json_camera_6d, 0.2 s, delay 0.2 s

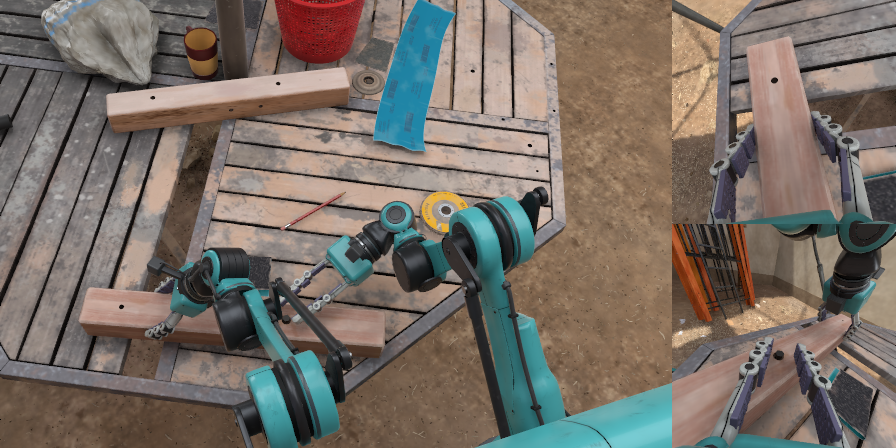R -78 155 1318, -78 62 -10, -61 -71 35, 34. L -342 169 1340, -62 38 69, 6 -85 52, 74. Camera 1307, 5 -52 -85
{"right": {"position": [-0.078, 0.155, 1.318], "rotation": [-0.146, -0.337, -0.930, -0.612, -0.708, 0.352], "gripper": 0.034}, "left": {"position": [-0.342, 0.169, 1.340], "rotation": [-0.786, -0.363, -0.500, 0.062, -0.852, 0.521], "gripper": 0.074}}

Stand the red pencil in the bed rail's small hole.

{"right": {"position": [-0.072, 0.094, 1.323], "rotation": [-0.514, -0.148, -0.845, -0.580, -0.665, 0.469], "gripper": 0.047}, "left": {"position": [-0.341, 0.170, 1.341], "rotation": [-0.788, -0.363, -0.498, 0.063, -0.852, 0.520], "gripper": 0.060}}
